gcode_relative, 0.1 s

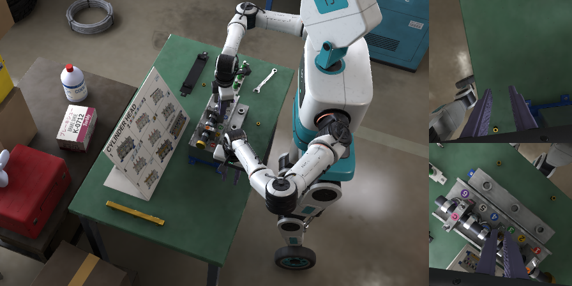R 409 -26 978, 0 0 -100, -27 96 0, 12. L 355 246 922, 0 0 -100, 96 -26 0, 32. Base. Camera 401 1168 2517, 1 -56 -83, -100 -8 4

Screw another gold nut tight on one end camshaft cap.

T1 G91 G1 X-0.1 Y0.1 Z-0.3 A0.0 B0.2 C-11.9 S0.0
